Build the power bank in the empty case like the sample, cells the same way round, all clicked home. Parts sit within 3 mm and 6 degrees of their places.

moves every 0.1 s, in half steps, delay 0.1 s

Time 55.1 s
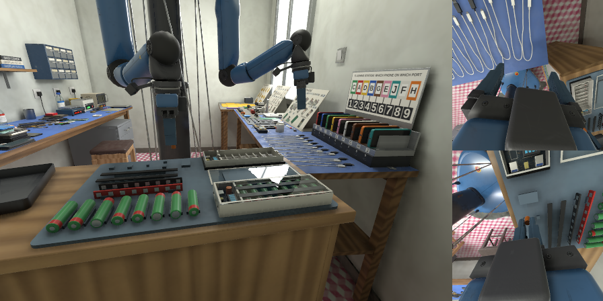C519 R465539386499600500520500402010e410493442 L572523450512599492467496406094e503493497

R597512522
R580514519
R558514511
R531510506
hold
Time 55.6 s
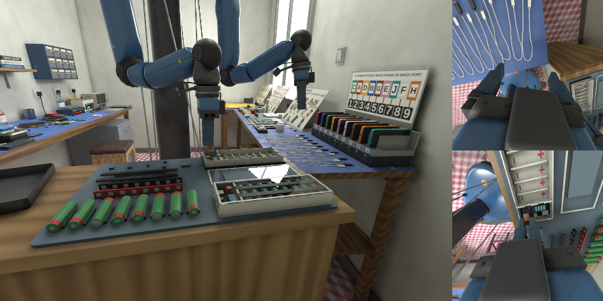C519 R488542391499600500520500402010e422492435 L572523450512599492467496406094e503493497

hold
hold
R500500500
hold
R501504502
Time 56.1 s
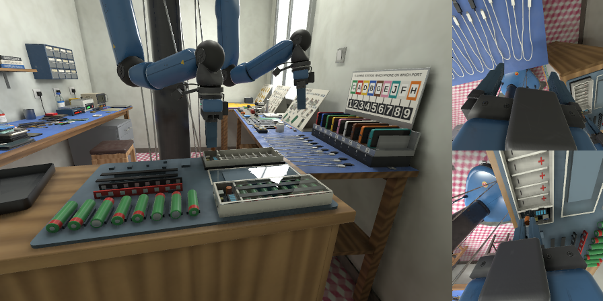C519 R489543391500600500520500402010e423492435 L572523450512599491467496406094e503493497

R501510502500498500500
R501520502
R501532502
R500530500499500498500
R500516500
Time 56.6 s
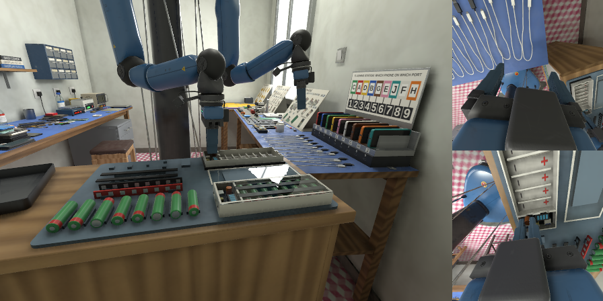C519 R489548391500600500520500402010e423492435 L572523450512599491467496406094e503493497

R500508500
R500510500
R500512500
hold
hold
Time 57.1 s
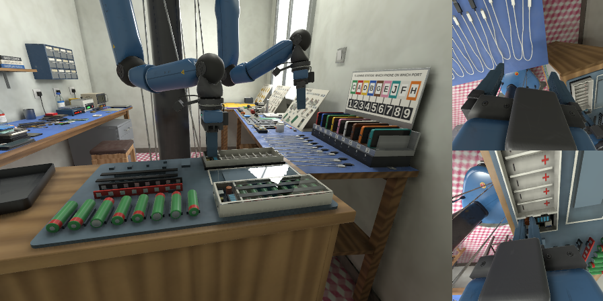C519 R489550391501600500520499402010e422492435 L572523450512599491467496406094e503493497

hold
hold
hold
hold
hold
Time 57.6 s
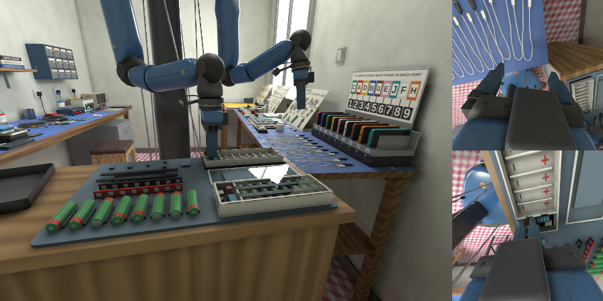C519 R489550391501600500520499402009e422492435 L572523450512599491467496406094e503493497

R500506500501500502510
R500502500501500502503
hold
hold
hold
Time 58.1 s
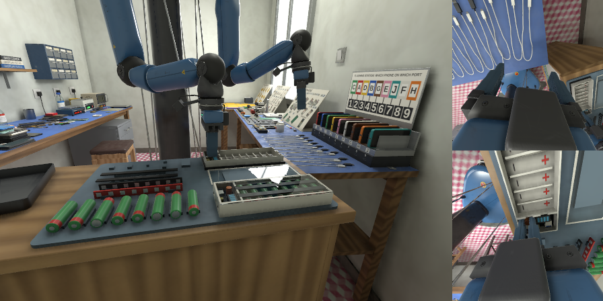C519 R489550391500600500520500402014e422492435 L572523450512599491467496406094e503493497

hold
hold
hold
R500484500
R496468498500500500505
R482464483
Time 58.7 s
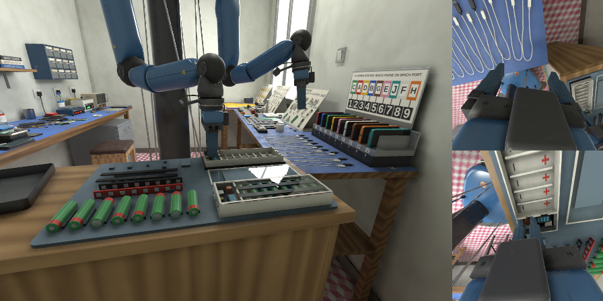C519 R489549391500600500520500402012e422492435 L572523450512599491467496406094e503493497

R464468464
R448478444
R435488433
R430494429
R429498427
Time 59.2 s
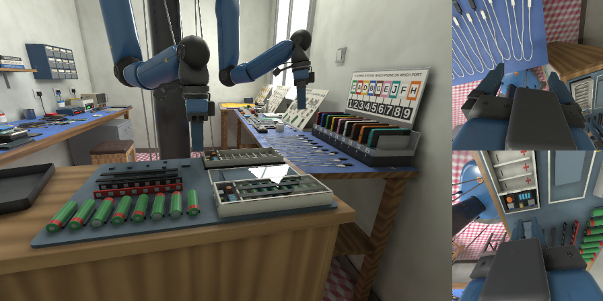C519 R478542380500600500520500402017e420492434 L572523450512599491467496406094e503493497

R429500427
R430502429498500501500
R430506429
R433512429
R445514440
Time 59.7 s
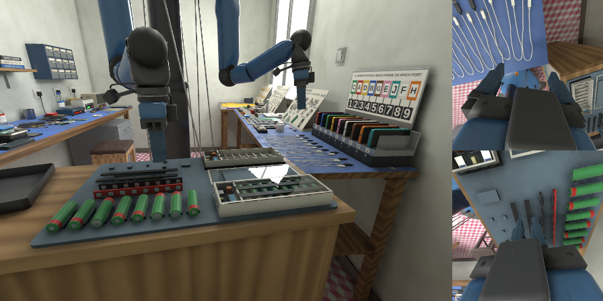C519 R459542360500600500520500402017e418492428 L572523450512599491467496406094e503493497

R459514457
R478510478
R494504494
hold
hold
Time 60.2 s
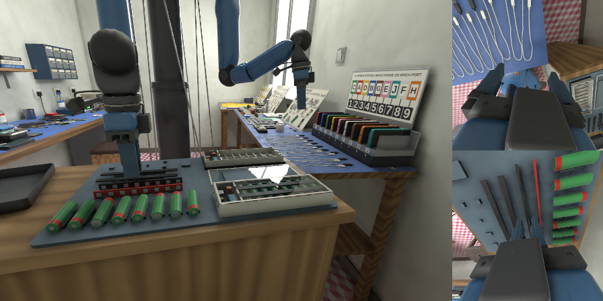C519 R450545350500600500520500402017e418491424 L572523450512599491467496406094e503493497

hold
hold
R497510499
R497520499500502500500
R498522501
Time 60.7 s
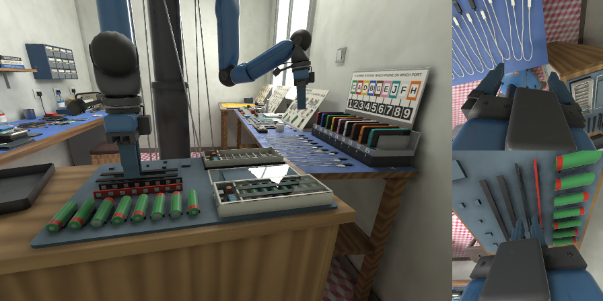C519 R450547350500600500520500402017e418491424 L572523450512599491467496406094e503493497

R498520501
R500514500
R500506500
hold
R500500500500500500482
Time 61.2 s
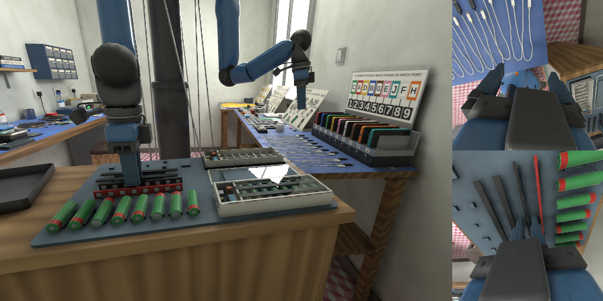C519 R449550351500600500520500402017e418491424 L572523450512599491467496406094e503493497

R500500500
R500502500
hold
hold
hold
R500484500
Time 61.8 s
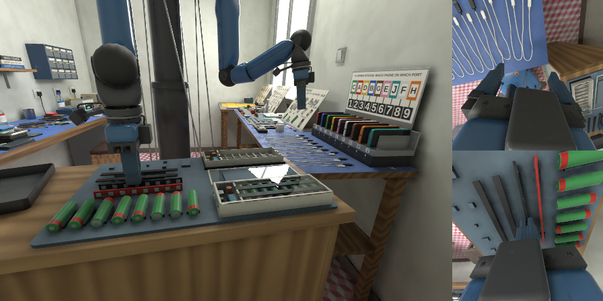C519 R450551350500600500520500402002e418491424 L572523450512599491467496406094e503493497

R502466503
R517458515
R536458529
R556462544
R571468556501500497500
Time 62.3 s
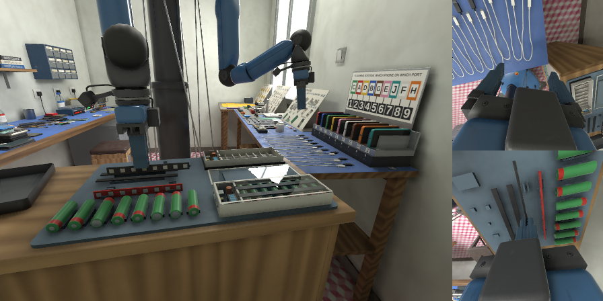C519 R455541355500600500519500402002e418491425 L572523450512599492467496406094e503493497

R577482561
R578494563
R580500562
R580500562
R581500564
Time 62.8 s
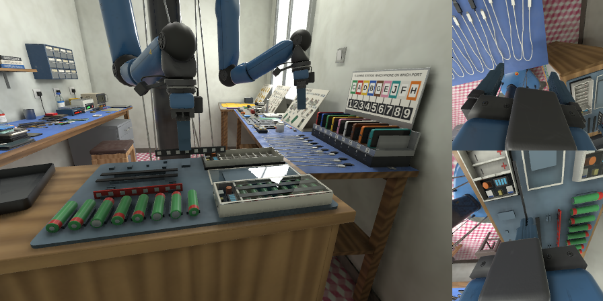C519 R477538372500600499519499402002e422492430 L572523450512599492467496406094e503493497

R581500564502498496500
R581500564
R580502562
R580506562
R578510559
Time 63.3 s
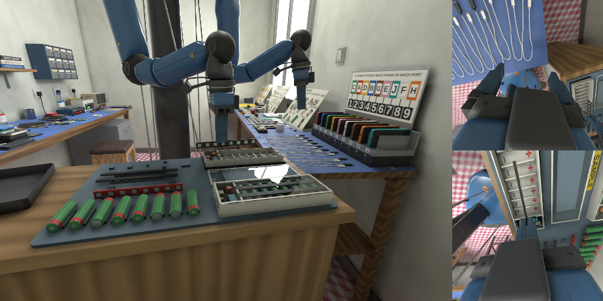C519 R499539389502600500520500402002e429491431 L572523450512599492467496406094e503493497

R564514549
R546514536501500497500
R525508519
hold
hold
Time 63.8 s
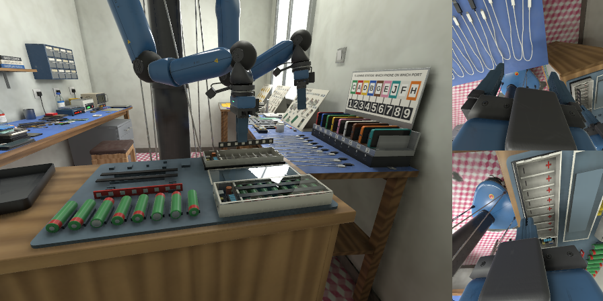C519 R512542399503600500520500402002e437489431 L572523450512599491467496406094e503493497

hold
R497512499
R497522499
R497516499
R497506499
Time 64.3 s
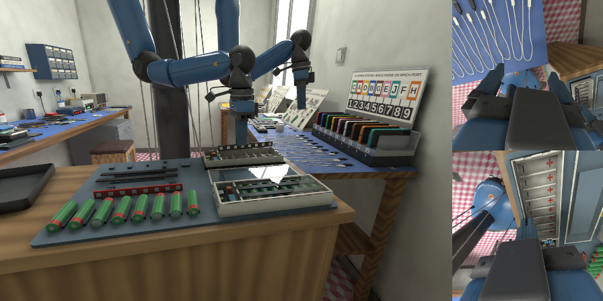C519 R511544399503600500520500402002e436489431 L572523450512599491467496406094e503493497

R498512501499500503500
R499520503499500506500
R499514503
R501506502501500502510
hold
